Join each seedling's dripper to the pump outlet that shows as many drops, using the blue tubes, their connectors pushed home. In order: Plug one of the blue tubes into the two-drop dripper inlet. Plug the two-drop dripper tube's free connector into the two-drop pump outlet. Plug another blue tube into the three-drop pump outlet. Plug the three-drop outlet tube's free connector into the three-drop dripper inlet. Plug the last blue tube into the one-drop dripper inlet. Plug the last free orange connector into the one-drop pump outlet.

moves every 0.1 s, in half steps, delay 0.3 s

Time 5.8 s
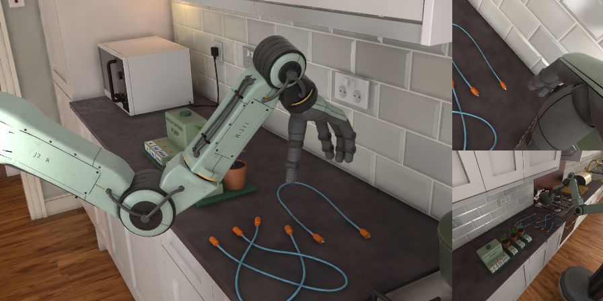C522 R538601483500600500572500570115t519487648i527625649m505626650r484626645e459604458

hold
Rm500498500
Ri497500500m500477498r500488501
Ri495500500m501448482r500451492
Ri493500499m502437455r502431465
Rm502456451r503443438
Rm502482466r504475446
Rm501496487r501495472
Rm500498492r500500492
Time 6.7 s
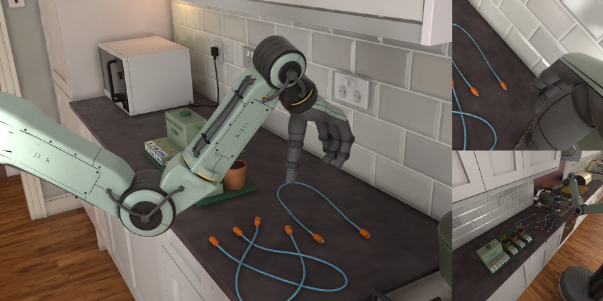C522 R538601483500600500572500570091t519487648i522623649m506571628r483574634e459604458

Ri500501500m500500494
R497502500t500503501i500497500m500500496
R493508502t500507501i500493500
R480522507502502501500t500510501i500491500
R463540512503506502500t500511500i500491500
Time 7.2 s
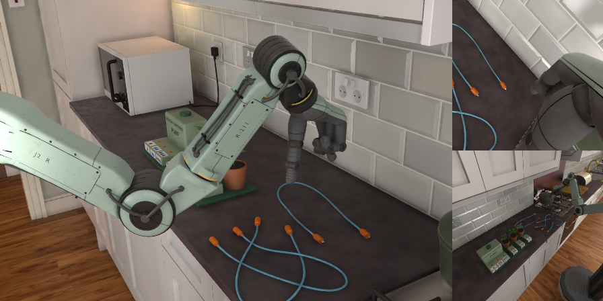C522 R538600483500600500572500570080t520487647i520621650m508552591r487549580e459604458

R449552517506514502500t500510500i500490500
R441558521511524506500t500510500i500490498
R436560524514528508500t500510500i500490492
R438558528515530507500t500510496i501490487
R441554528515530507500t501510488i502491484
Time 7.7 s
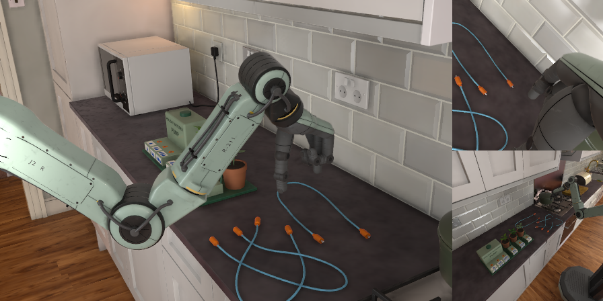C522 R530608485499600503575499566059t520501649i520607650m508553590r487549580e452613459

R440552530515530507500t501510483i502491489
R440552530515530507500t501508485i501491495
R440552532516530505500t501508491i501491498
R442554534516530505500t501509496i501494499
R445554533517530508500t501509499i501495500
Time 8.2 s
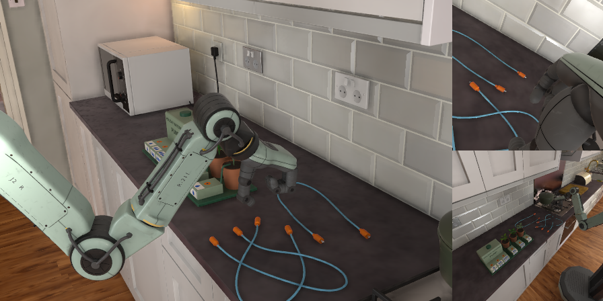C522 R513624493496598518591496541033t521519637i522589632m508553590r487549580e430630462

R447554533518528506500i500495500
R449554534516528505500t500506500i500496500
R452560536516528505500t500499499i500498499
R454564540518528503500t501505497i502491496m500500497r500500497
R464564538516522502500t500499500i500499500m500500501r500499500
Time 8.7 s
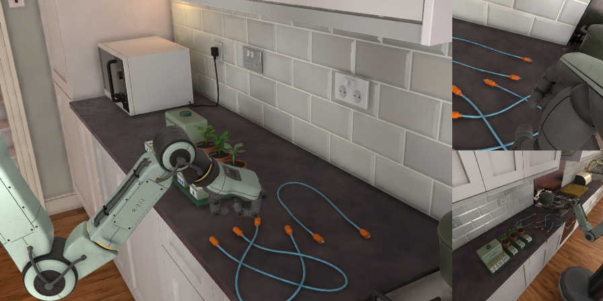C522 R498638503498594534599497513015t522532629i523578631m508553590r487549580e404641463

R476560532510514500500t500502501m500500501r500500501
R487546523504506501500t500503500i500499500m500500501r500500501
R496526515t501510496i502491496m500500496r500500497
R501512506t499500500i500501500m500500501r499500500
R502504501i499506503m500500501r500500501
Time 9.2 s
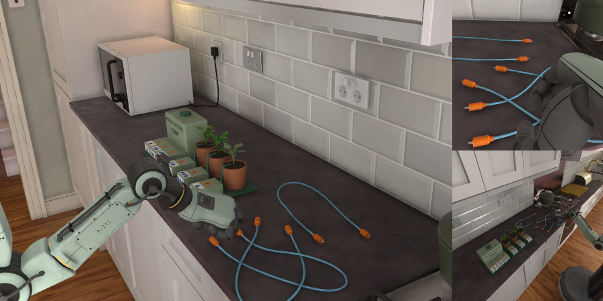C522 R487655513505589546600500491010t523535628i524574630m508552590r487548579e382644459

Ri498507503m500500502
hold
Rt500500501
B504500500
B514500500
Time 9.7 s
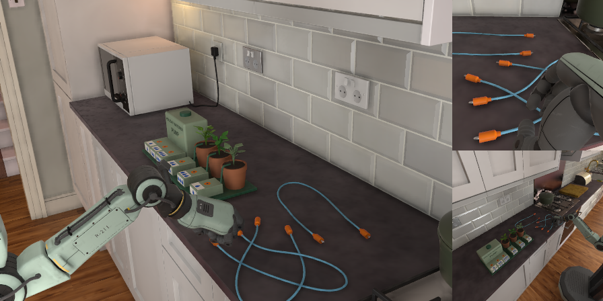C522 R487659515505588547600500490008t522537628i524576631m508552589r487548579e381645459

B528500500
B540500500
B547500500
B550500501
B548500501
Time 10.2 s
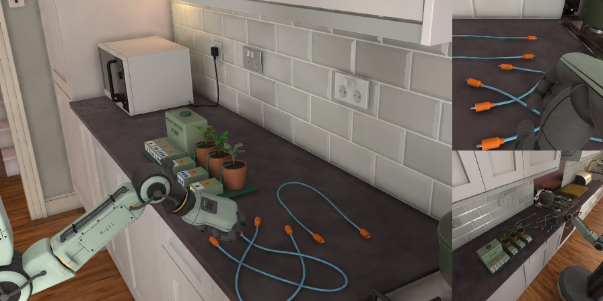C522 R491658519505588547599500490008t522537629i523576631m508552589r487548580e385645463

B542500500
B532500500
B519500500
hold
hold
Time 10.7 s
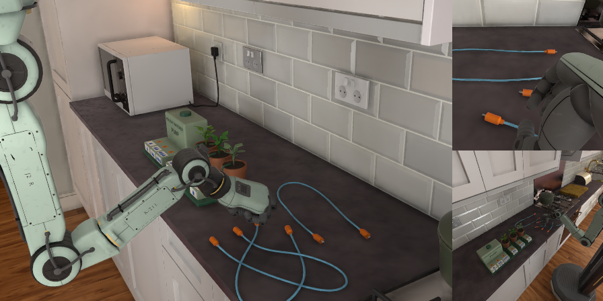C522 R510659538504588547600500490008t522537629i523576631m508552589r487548580e403645481

hold
hold
hold
hold
hold
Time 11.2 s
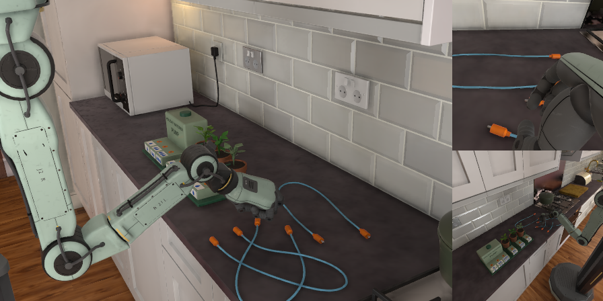C522 R512658540505588547600500490008t522537629i523576631m508552589r487548580e407645484

hold
R498504503
R499512512
R497522520
R493530525
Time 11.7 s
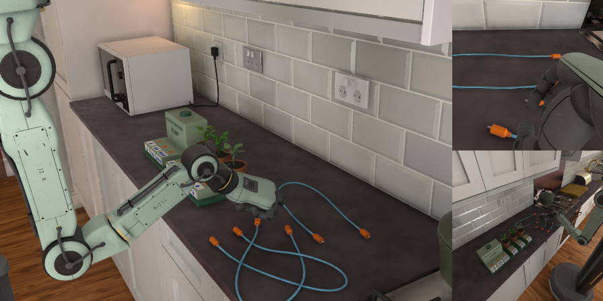C522 R513658541505588547600500490008t522537629i523576631m508552589r487548580e407645484

R492536527
R493540530
R496536525
R499532517
R498526509
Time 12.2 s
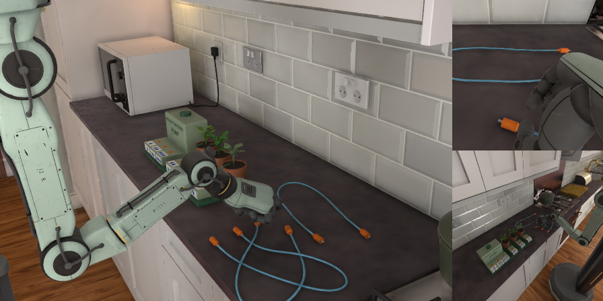C522 R512665546504588547600500490008t522537629i523576631m508552589r487548580e405645484

R499518504
R500510503
R502506501
hold
hold
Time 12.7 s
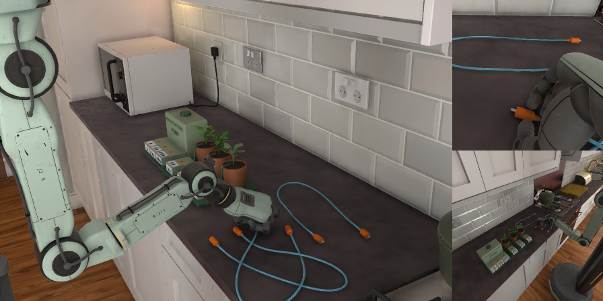C522 R511673550504588547600500490008t522537629i523576631m508552589r487548580e404645483

hold
R498504499
R498506499
R500506500
hold
hold
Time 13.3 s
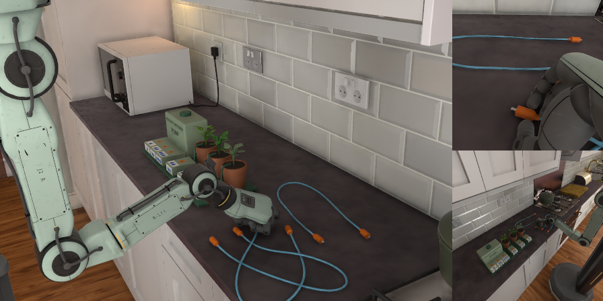C522 R511674550505588547600500490008t522537629i523576631m508552589r487548580e404645483

hold
Rt500503500i501496500
R499500502t500504500i501495500
Ri501495500
Rt500502500i500495500
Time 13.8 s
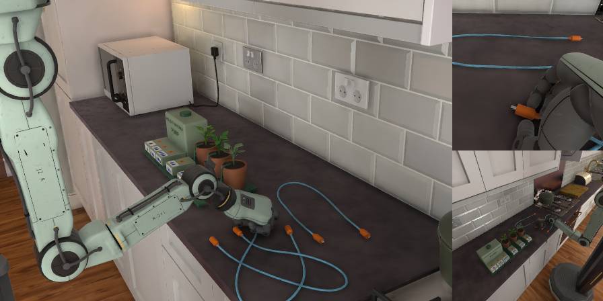C522 R511675550505588547600500490008t522537629i523576631m508552589r487548580e404645483

Rt500497500i500499500
Rt500506497i501492496m500500498r500500498
Rt502515493i503485492m500500496r500500496
Rt501512495i502488494
Rt501509496i501492496m500500496r500500496
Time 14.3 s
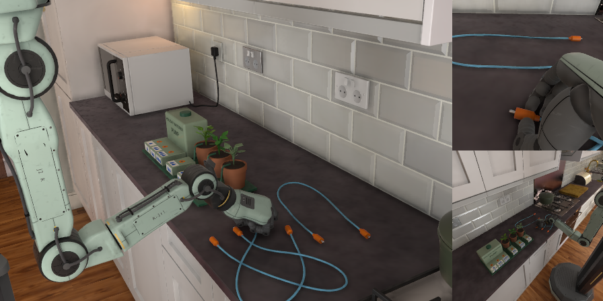C522 R511675550505588547600500490003t522539629i524571631m508552589r487548580e404645483

Rm500500496r500500497
Rm500500496r500500497
Rm500500496r500501497
hold
R500496500m500500496r500501497
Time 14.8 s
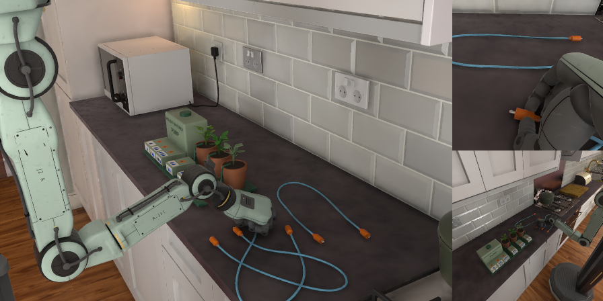C522 R511675550505588547600500490001t522541628i525568630m508552583r487548574e404645483

R500488500
R492470507500498497500m500501497r500501497
R481450518499494494500
R466446532496486492500
R453454542491476488500i502491495r499501499
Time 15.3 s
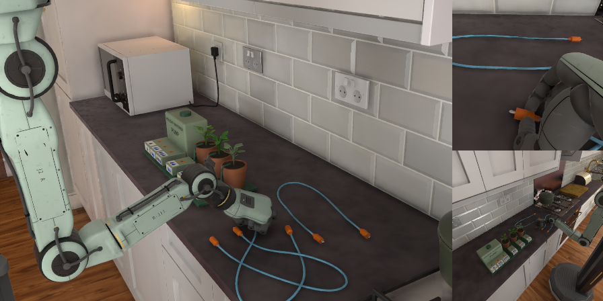C522 R511674550505588547600500490001t522541628i525568630m508553577r487550570e404645483

R452466546487470487500t501512494i502489494
R457474543485468486500t502514493i503487493r500501500
R462480536485470483500t502516492i503485492
R463484535483472482500t503518491i503483490
R463484535483472482500t502514493i500487493m500501499r500501499
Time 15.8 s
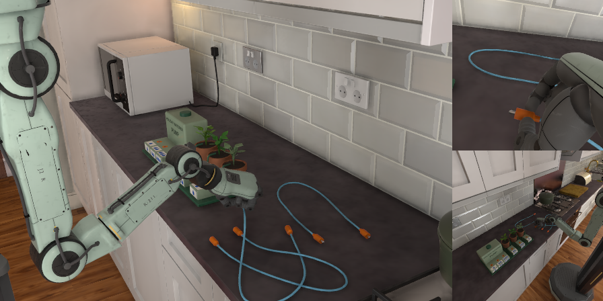C522 R501662559506591542599491507001t522541628i525568630m508554576r486551567e403645483

R463484535485472481500t502509496i501492496m500501498
R463486535485474481500m500501499
R462486536486474479500
R461486538489472479500t501509496m500500501r500499501
R459486537489472479500
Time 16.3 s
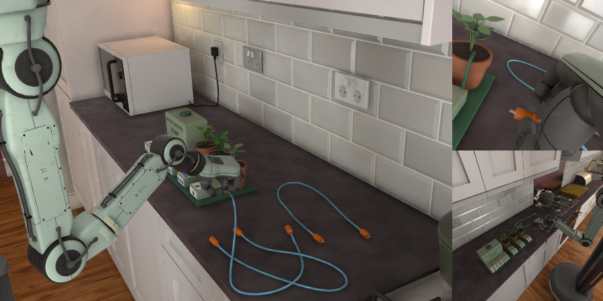C522 R491657568512595529591477536001t522541628i525568630m508554575r486552567e402645482

R459486537487474477500
R458486538487474477500
R457486540489474479500
R458486541489474479500t501510495i501491495
R458488541487474477500t501509496i501492496
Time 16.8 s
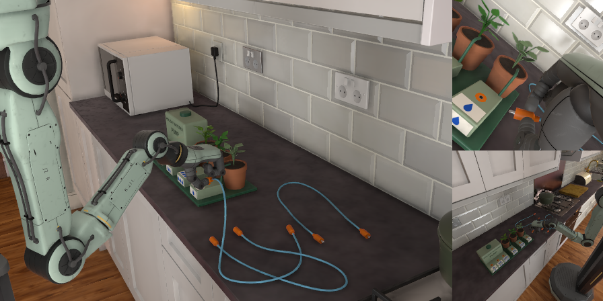C522 R481653578526594521573466560001t522541629i525568630m508555575r486552567e402645481

R458490541486474479500
R460490542486474479500
R463490545486474479500
R466492547486474479500
R471494548486474479500
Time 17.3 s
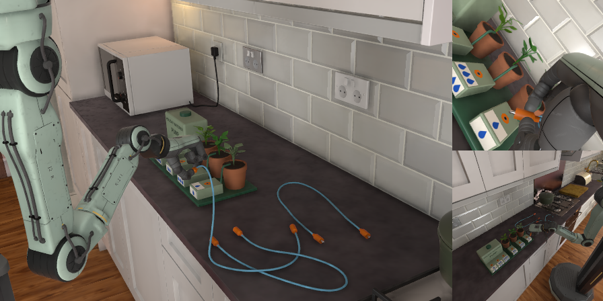C522 R469649590543589517545463581001t522541629i525568630m508555575r486552567e404645483

R474494548487474477500
R476494547487474477500
R479494547487474477500t502511494i502490494
R481496548488474476500t501509496i501492496
R484496548491474476500t501511495i501490495
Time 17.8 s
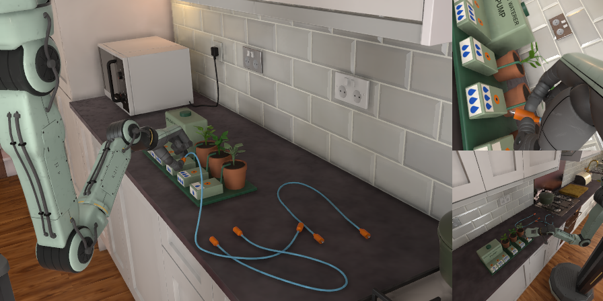C522 R462647602556581517518468593001t522541629i525568630m508555575r486552567e405644488

R486498547491476476500t501513493i501488493
R486498547494474475500t502515492i502486492
R486498547495474474500t502514493i503487493
R489498547497474475500t502515492i503486492
R490500550499474474500t502517491i503485491
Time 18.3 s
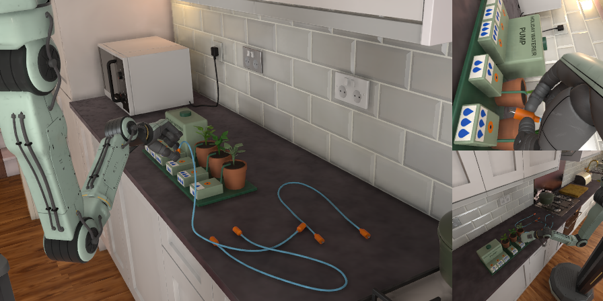C522 R458645616569568523489478597001t522541628i525568630m508555575r486552567e407644496

R491508558499474474500t503519490i501483489
R492516570501476476500t503520489i501482488
R500526563502480481500
R508534542500488490500
R511530521501494496500
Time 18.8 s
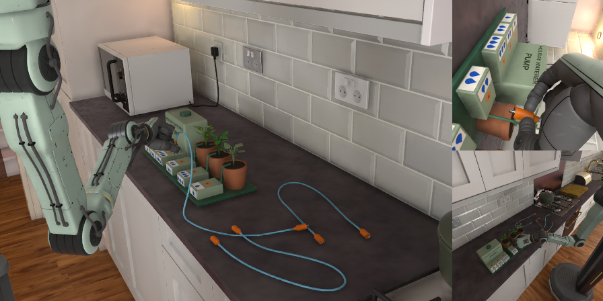C522 R455645631577551539462487591001t522541628i525568630m508555575r486552567e408643502

R508518509
R504510501t502518491i502484490
Rt502513493i502488493m500500499r500501499
Rt501509495i500492495
Rt501508496
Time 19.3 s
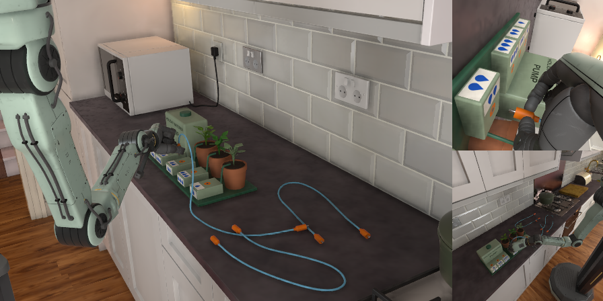C522 R456651642577543547452491587001t523541628i526568630m508555575r486552567e409642507

hold
Ri501492496m500500501
hold
R503504502501500496500
R505510504503502492500
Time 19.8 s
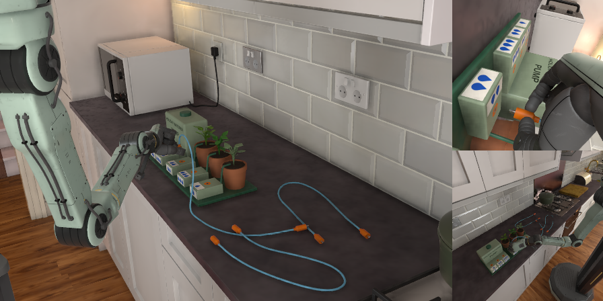C522 R456652642577543547451491587001t523541628i525568630m508555574r486553566e409642507

R505516504506502489500
R503520502508502486500
R502520501506504489500
R500516500502508497500
R499510502500514500500t502511495i502490495r500499501
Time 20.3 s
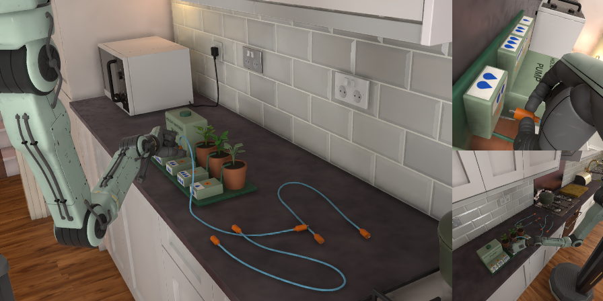C522 R457654642579538548452491587001t523541628i525568630m508555575r486553566e409642506

R499508502500520500500t501509496i501492496
R500508500500522500500t502511495i502490494
R500508500500520500500t503513494i503488493
R502508501499514502500t503515493i503486492
Rt503517491i503484490
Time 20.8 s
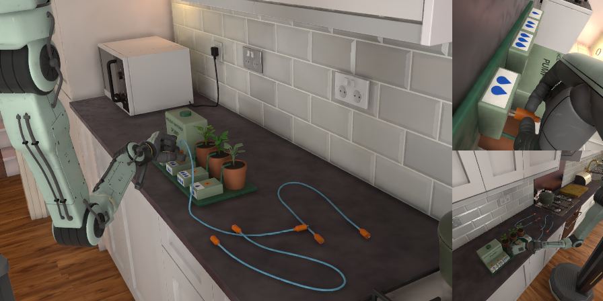C522 R458657642586533540461491592001t522541628i525568630m508555575r486552567e408641508

R501510498498502499500t504519489i501482488
R502508497498502499500t505520489
Ri504482489
Rt504519490
hold
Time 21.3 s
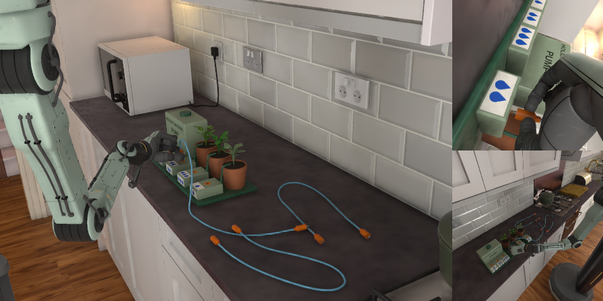C522 R458657642589532531470491595001t521541628i525568630m508555575r486552567e407641511

R502504501495500504500
R502502501492500507500
R502498501494496505500
R500498497496494502500
R498500496499486502500i504483489
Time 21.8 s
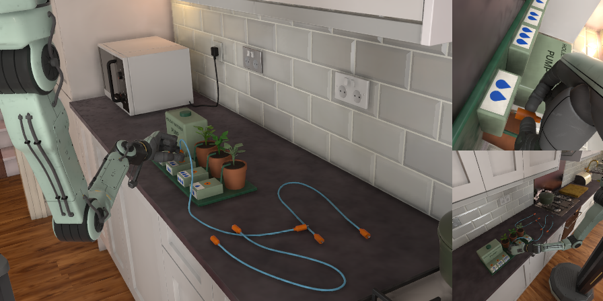C522 R458657642589534530471492595001t521541628i525568630m508555575r486552567e407641511

R498504496499478502500t503514493i503486492m500500499r500501499
R500506497500476500500t503510496i502490495
R501506498500480500500t503511495i502489494
R501506498500486500500t503513494i502487492
Rt503515493i503485491m500500501
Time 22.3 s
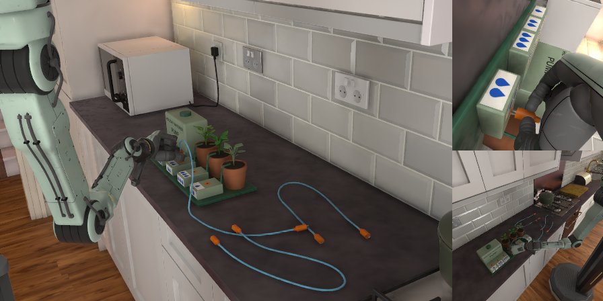C522 R457657642585537538461495592001t522541628i525568630m508555575r486552567e408641509

Rt503517491i503484489r500499501
Rt504519490i504482488
hold
hold
R503514500505500504500
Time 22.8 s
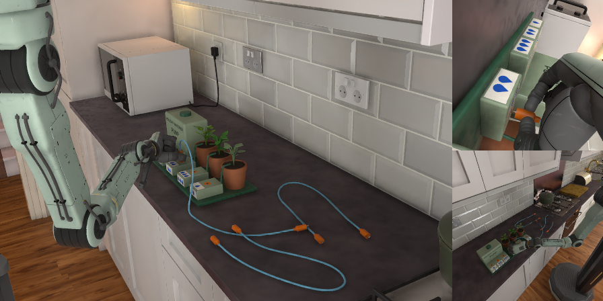C522 R457657642580537547452494587001t522541628i526568630m508555575r486552567e409642506

R504522501510498507500
R503522500506492505500
R501522498500486503500
R503522500499484502500
R503522500497484500500
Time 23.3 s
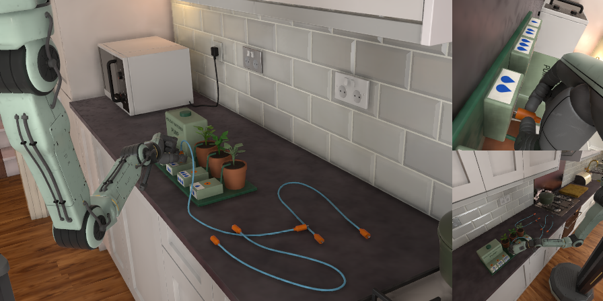C522 R458658642579537549451490587001t522541628i525568630m508555575r486552567e409642505

R503516500498482499500
R503516500500482500500
R503516500499494502500
R502514501497508500500
R500516503497514500500
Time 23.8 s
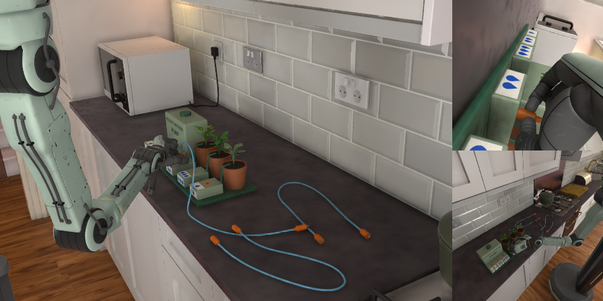C522 R457660642571537560439489578001t521542628i525568630m508555575r486552567e410642503

R499514502499516502500
hold
hold
R503516500498494499500
R503516500498486499500
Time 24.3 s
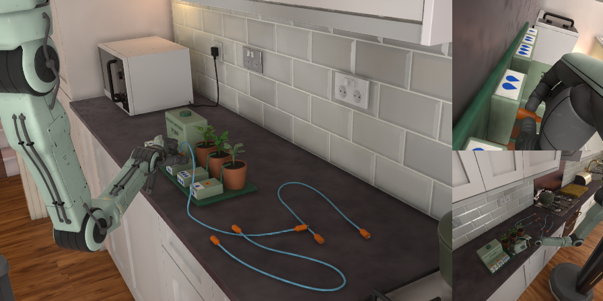C522 R457660642574537556443488582001t521542628i525568630m508555575r486552567e410642504

R503516500497482500500
R503514500499484502500
hold
hold
hold
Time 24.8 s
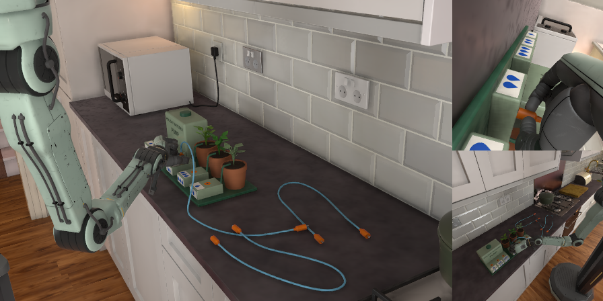C522 R457660642569537562438489577001t521542627i524568630m508555575r486552567e411642503

R500506503t503511495i502488493
R499500504t500502499i500498499
R499498504t500499500i500501500
hold
Rt500499500i500501500
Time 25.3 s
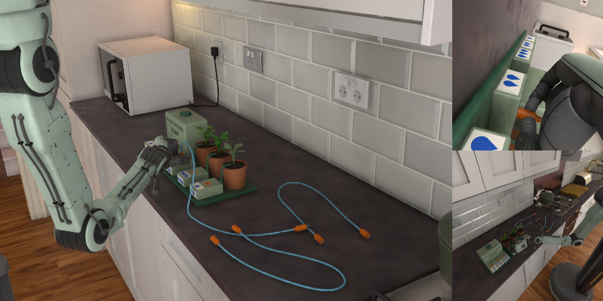C522 R457660642567537564435488575001t521542627i524568630m508555575r486552567e411642503

Ri500501500
Rt500496500i499504500
Rt500496500i499504500
Rt500496500
R497500498t501499501i500503500m500499505r500498504
R492498491t501501501m500499507r500499506
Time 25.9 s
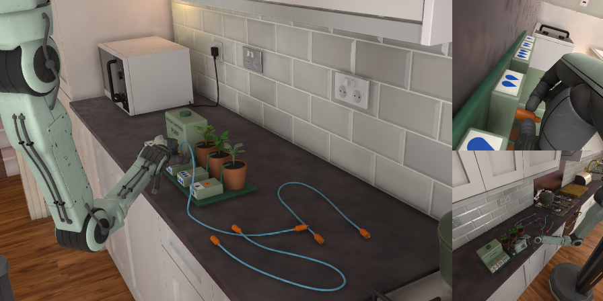C522 R457659642567538564435488575005t521538627i524571630m508555575r486552567e411642503

R482492481m500500507r500499506
R465478466500500503500m500500507r500499507
R460468450498502509500m500499506r500499506
R478460433497508518500m500499505r500499504
R501460426495514524500r500499502
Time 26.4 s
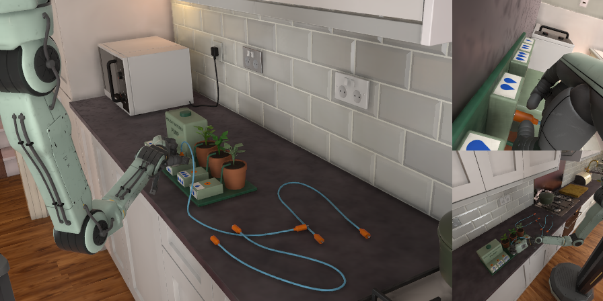C522 R455658641567538564435488575009t522536628i524576630m508554582r486550573e410643501

R517470432495520526500
R522482444494526528500
R522488454495528526500
R522488459496530525500
R519488462497532523500
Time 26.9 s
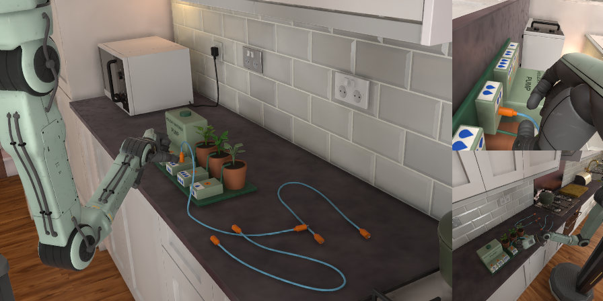C522 R451650623565551557445480581009t522536628i524576631m508553589r486548579e406644489

R520490465501532521500
R520492465503532520500
R518492463503532520500
R518492463504532521500
R520492465505532519500
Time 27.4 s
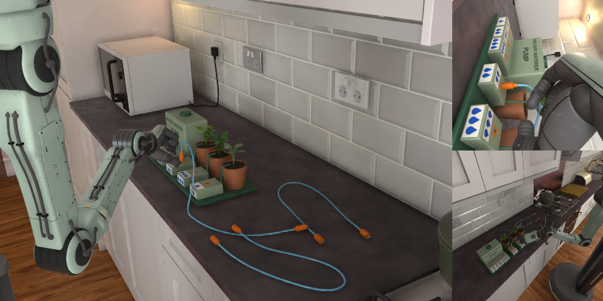C522 R457647611564567537475472593009t522536628i524576631m508553589r486548579e405645486

R520492465507532518500
R518492463508532519500
R519492462509532517500
R519492462509532517500
R519492462511532516500
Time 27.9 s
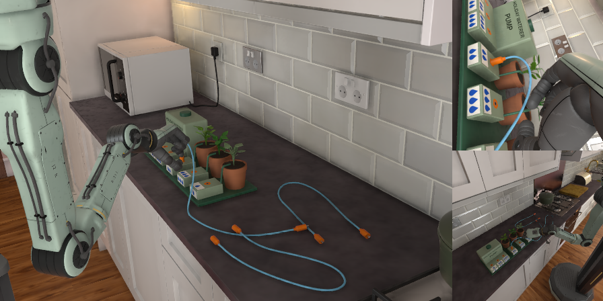C522 R462646600559578522509466594009t522536628i524576631m508553589r486548579e404645484

R519494462511532516500
R520494460511534516500
R522494461512534514500
R522496461513532513500
R522496461513532513500
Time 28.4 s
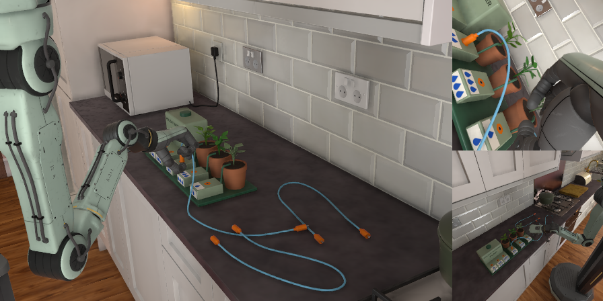C522 R467644589550585514542461582009t522536628i524576631m508553589r486548579e403645481

R523496460512532511500
R523498460512532511500
R522500461513534513500
R524500463513534513500
R528502463513534510500
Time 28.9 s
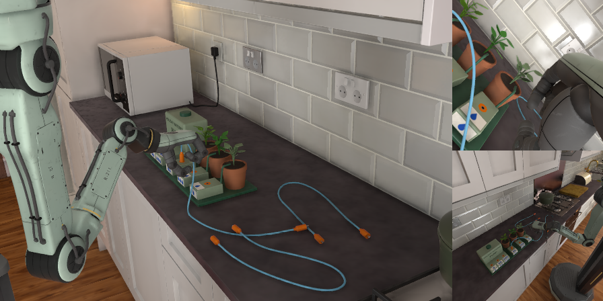C522 R472643578543590511570459559009t522536628i524576631m508553589r486548579e402645480

R528508466513532510500
R529512469514532511500
R530514470516534509500
R532516474514534508500
R533516477514532508500
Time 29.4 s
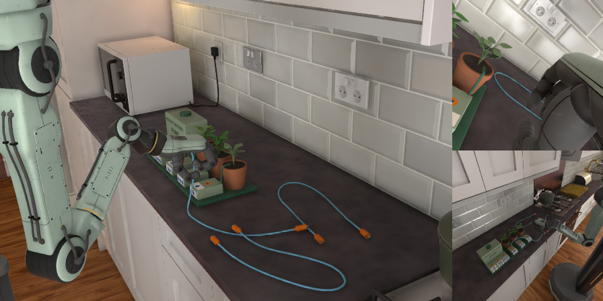C522 R479644568536593511588463529009t522536628i524576631m508553589r486548579e402645480

R534512475515532507500
R533512477515534507500
R533512477518534506500
R534510478518532506500
R534510478516532505500
